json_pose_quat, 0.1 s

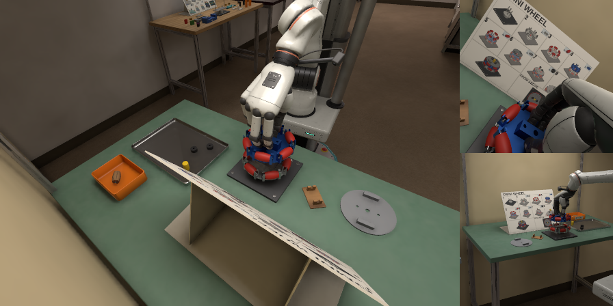R 621 65 139, 1 -1 -100, 99 -13 1, 16, tips 22 47 176, 33 84 178, 9 85 178, -14 61 79, -31 60 72. Camera 1068 231 555, -59 -40 -71, -52 85 -5
{"arm": {"position": [0.621, 0.065, 0.139], "rotation": [0.005, 0.751, 0.660, 0.001], "gripper": 0.016, "thumb": [0.022, 0.047, 0.176], "index": [0.033, 0.084, 0.178], "middle": [0.009, 0.085, 0.178], "ring": [-0.014, 0.061, 0.079], "little": [-0.031, 0.060, 0.072]}}

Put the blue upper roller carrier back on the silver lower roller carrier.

{"arm": {"position": [0.623, 0.064, 0.138], "rotation": [0.008, 0.749, 0.663, 0.002], "gripper": 0.001, "thumb": [0.025, 0.076, 0.165], "index": [0.030, 0.067, 0.172], "middle": [0.008, 0.072, 0.172]}}
